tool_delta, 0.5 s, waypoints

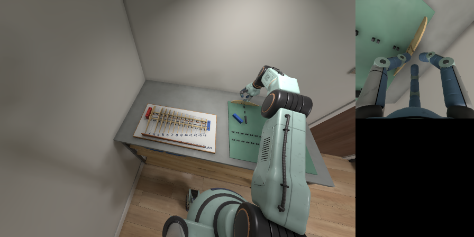R 501 655 610, 3 98 22, 18 -22 96, 20, tips 0 -18 147, 16 9 146, -16 9 147. Base. Camera 737, 0 84 54, 100 0 0

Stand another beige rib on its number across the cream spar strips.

R495501506499500498501t500500499i500500500m500500499 B500500500
